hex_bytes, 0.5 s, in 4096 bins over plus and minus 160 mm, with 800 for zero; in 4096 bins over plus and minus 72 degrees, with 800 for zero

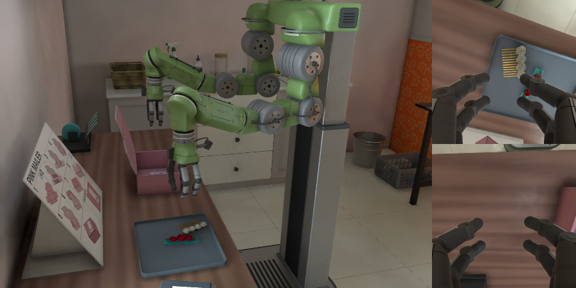R -244 524 1623, -3 100 -1, 25 0 -97, 55, tips 18 -36 146, 18 35 147, -18 36 146, -18 -35 147. L -83 549 1062, -1 100 0, 51 0 -86, 40, tips 18 29 147, 18 -27 146, -18 -28 147, -18 27 147. Base. Camera 1475, 1 36 93, 100 -2 0

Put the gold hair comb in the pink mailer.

8018057FE8008008008FB8008008008008008008008008008008008008929D9AAB80C80F78EAEF800800800800800800800800800800800800800800800
